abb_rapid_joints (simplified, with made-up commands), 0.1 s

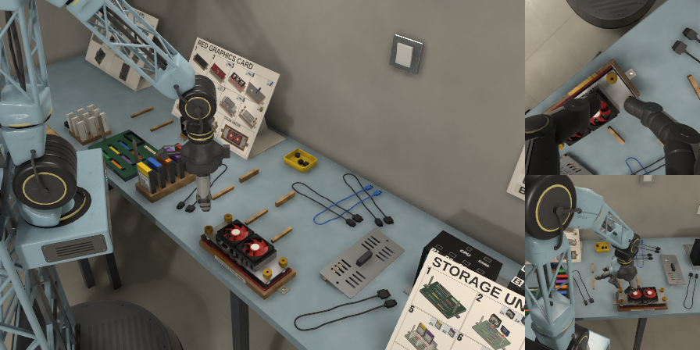R joints 1 -1 -10 141 0 40 -88, 417 -69 172, 0 0 -100, 23 97 0, 28, tips 0 -27 176, 30 123 159, 0 24 178, -30 125 157. Torso joints 435. Base. Camera 275 -1038 983, 23 76 -61, 96 -28 0
MoveAbsJ [0.6,-1.0,-10.4,141.0,0.0,40.0,-87.9], v10, fine, tool0;
g_MoveTo 27.6;
Set_thumb [0.0,-26.6,175.9];
Set_index [30.3,123.0,158.6];
Set_middle [0.0,24.3,178.0];
Set_ring [-30.3,125.2,156.5];
Set_torso [434.6];
Set_base [0.0,0.0,0.0];

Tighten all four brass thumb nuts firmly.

MoveAbsJ [0.7,1.5,-10.5,142.4,0.9,35.9,-88.8], v150, fine, tool0;
g_MoveTo 27.8;
Set_thumb [0.0,-26.9,176.1];
Set_index [30.3,125.0,156.6];
Set_middle [0.0,24.7,178.1];
Set_ring [-30.3,125.3,156.9];
Set_base [0.2,0.0,0.0];
